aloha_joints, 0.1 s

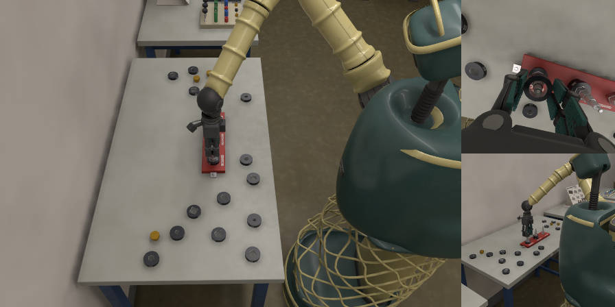R joints 138 25 33 118 -56 -48 52, 643 -125 101, 0 0 -100, 10 -100 0, 48. Torso joints 613. Base. Camera 509 769 1153, 5 -64 -77, -100 -8 1
[2.404, 0.436, 0.573, 2.052, -0.986, -0.846, 0.900, 0.43, 0.613, 0.000, 0.000, 0.000]

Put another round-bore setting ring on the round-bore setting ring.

[2.365, 0.419, 0.553, 2.059, -1.031, -0.793, 0.933, 0.34, 0.614, 0.000, 0.000, 0.000]
